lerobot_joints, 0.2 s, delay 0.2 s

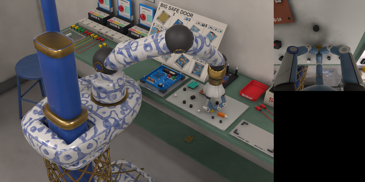R joints -100 -56 -130 108 -60 47 123, 391 -304 12, 0 -1 -100, -50 -87 0, 6, tips 0 -12 132, 9 5 132, -10 5 132. Torso joints 524. Base. Camera -719 -900 1061, 57 54 -61, 68 -73 -2
{"j1.pos": -99.9, "j2.pos": -55.8, "j3.pos": -129.9, "j4.pos": 107.5, "j5.pos": -59.9, "j6.pos": 47.3, "j7.pos": 122.6, "grip.pos": 4, "thumb_x.pos": 0.0, "thumb_y.pos": -12.0, "thumb_z.pos": 132.0, "index_x.pos": 9.2, "index_y.pos": 4.8, "index_z.pos": 131.9, "middle_x.pos": -9.7, "middle_y.pos": 5.3, "middle_z.pos": 132.1, "t1.pos": 524.0, "forward.pos": 0.0, "left.pos": 0.0, "turn_left.pos": 0.0}

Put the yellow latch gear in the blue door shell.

{"j1.pos": -98.9, "j2.pos": -50.1, "j3.pos": -126.1, "j4.pos": 110.9, "j5.pos": -55.3, "j6.pos": 49.2, "j7.pos": 126.5, "grip.pos": 0, "thumb_x.pos": 0.0, "thumb_y.pos": -8.0, "thumb_z.pos": 130.1, "index_x.pos": 3.2, "index_y.pos": 1.8, "index_z.pos": 127.9, "middle_x.pos": -3.7, "middle_y.pos": 2.2, "middle_z.pos": 128.1, "t1.pos": 524.0, "forward.pos": 0.0, "left.pos": 0.0, "turn_left.pos": 0.0}
